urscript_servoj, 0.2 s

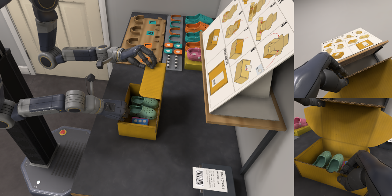R joints 39 -10 -50 109 13 -51 15, 445 -20 860, 14 53 -84, 99 -4 14, 0, tips 15 38 124, 17 50 123, 4 50 125, -13 50 122, -28 50 110. L joints 47 -6 -54 106 98 -9 -93, 547 81 1030, 86 -32 -39, -41 -1 -91, 1, tips 14 -37 125, 21 -51 126, 4 -55 125, -13 -55 124, -28 -49 109. Torso joints 601. Base. Camera 631 -633 1618, -9 67 -73, 99 16 2
servoj([0.6806, -0.1779, -0.8769, 1.8946, 0.2271, -0.8981, 0.2651]) # right
rq_move(255) # right
set_thumb([0.015, 0.038, 0.124]) # right
set_index([0.017, 0.050, 0.123]) # right
set_middle([0.004, 0.050, 0.125]) # right
set_ring([-0.013, 0.050, 0.122]) # right
set_little([-0.028, 0.050, 0.110]) # right
servoj([0.8185, -0.1099, -0.9461, 1.8414, 1.7142, -0.1497, -1.6260]) # left
rq_move(252) # left
set_thumb([0.014, -0.037, 0.125]) # left
set_index([0.021, -0.051, 0.126]) # left
set_middle([0.004, -0.055, 0.125]) # left
set_ring([-0.013, -0.055, 0.124]) # left
set_little([-0.028, -0.049, 0.109]) # left
set_torso([0.601])
set_base([0.000, 0.000, 0.0000])

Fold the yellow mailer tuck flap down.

servoj([0.6834, -0.1780, -0.8784, 1.8981, 0.2159, -0.9024, 0.2782]) # right
set_thumb([0.018, 0.067, 0.110]) # right
set_index([0.020, 0.037, 0.117]) # right
set_middle([0.005, 0.040, 0.120]) # right
set_ring([-0.011, 0.045, 0.119]) # right
set_little([-0.027, 0.047, 0.109]) # right
servoj([0.7917, -0.1190, -0.9204, 1.8304, 1.5793, -0.1357, -1.4928]) # left
rq_move(253) # left
set_thumb([0.014, -0.035, 0.125]) # left
set_index([0.020, -0.051, 0.126]) # left
set_middle([0.004, -0.054, 0.124]) # left
set_ring([-0.013, -0.055, 0.123]) # left
set_little([-0.028, -0.051, 0.109]) # left
set_base([0.000, 0.000, -0.0001])
